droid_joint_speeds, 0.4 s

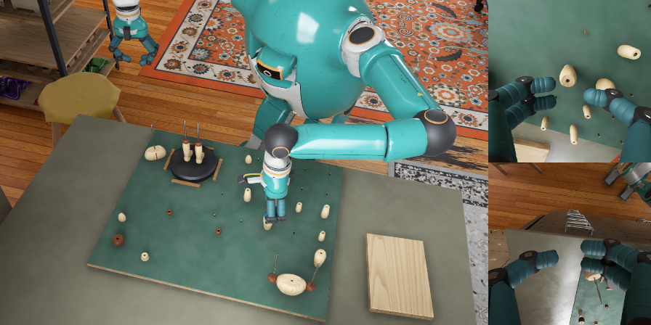R joints 117 91 -77 122 108 -90 -72, 422 -269 192, 0 0 -100, -64 77 0, 24, tips 0 -21 130, 12 20 130, -12 20 131. L joints 96 83 -69 112 -86 84 -78, 476 285 92, 0 0 -100, -64 -77 0, 30, tips 0 24 130, 12 -23 131, -12 -22 131. Torso joints 391. Base. Camera 1025 646 990, -51 -42 -75, -68 73 5

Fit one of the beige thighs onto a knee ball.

[0.00, 0.00, 0.00, 0.00, 0.00, 0.00, 0.00, 0.81, 0.000, 0.000, 0.000, 0.000, 0.000, 0.000, 0.000, 0.000, 0.000, -0.09, -0.03, -0.03, -0.01, -0.09, -0.09, 0.01, 0.77, 0.000, 0.000, 0.000, 0.000, 0.000, 0.000, 0.000, 0.000, 0.000, 0.000, 0.000, 0.000, 0.000]
